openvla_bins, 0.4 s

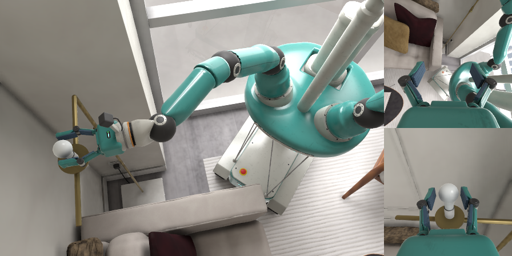R -299 51 715, -97 22 -13, -26 -88 40, 56. L 521 137 733, -79 14 59, -16 -99 3, 96. Camera 2063, -1 -40 -91

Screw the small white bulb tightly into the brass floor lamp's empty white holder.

128 128 128 128 103 73 150 128 128 128 128 128 128 255
